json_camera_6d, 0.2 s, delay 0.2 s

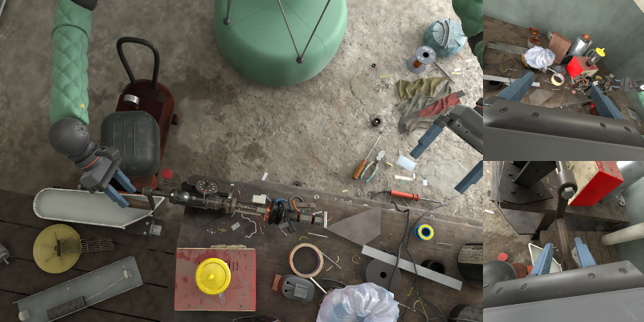R -298 91 995, 50 71 50, -13 63 -76, 43. L 393 17 760, -58 77 26, -81 -57 -13, 110. Camera 1501, 0 -22 -98
{"right": {"position": [-0.298, 0.091, 0.995], "rotation": [0.855, -0.316, -0.411, -0.134, 0.631, -0.764], "gripper": 0.043}, "left": {"position": [0.393, 0.017, 0.760], "rotation": [-0.049, 0.283, -0.958, -0.811, -0.572, -0.127], "gripper": 0.110}}

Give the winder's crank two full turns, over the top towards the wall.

{"right": {"position": [-0.276, 0.122, 1.017], "rotation": [0.855, -0.315, -0.411, -0.134, 0.631, -0.764], "gripper": 0.038}, "left": {"position": [0.393, 0.017, 0.760], "rotation": [-0.049, 0.281, -0.958, -0.811, -0.572, -0.126], "gripper": 0.110}}
